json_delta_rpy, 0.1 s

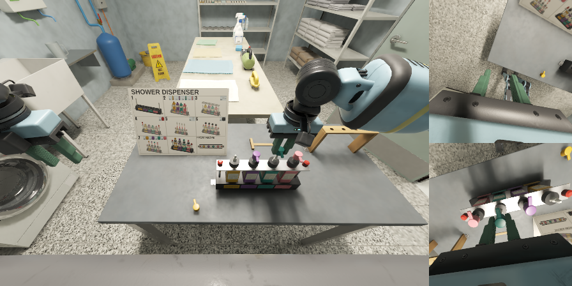R 457 -199 996, 1 -1 -100, 2 100 -1, 21. L 381 358 1054, 1 -1 -100, 15 -99 1, 42. Base. Head 0 48. Camera 183 0 1332, 67 0 -74, 0 -100 0

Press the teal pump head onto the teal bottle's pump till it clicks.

{"right": {"position": {"x": -0.3, "y": 0.1, "z": -3.8}, "grip": 0.00}}
